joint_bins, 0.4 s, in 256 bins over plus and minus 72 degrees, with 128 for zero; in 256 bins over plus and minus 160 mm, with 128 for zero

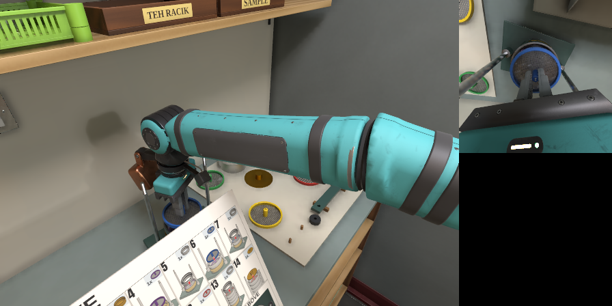R joints -22 12 89 0 79 -14, 725 274 926, 0 0 -100, -59 80 0, 13. Base. Camera 252 413 1407, 71 -43 -56, -54 -84 -3

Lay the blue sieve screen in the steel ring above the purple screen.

128 128 129 128 127 128 1 128 128 128
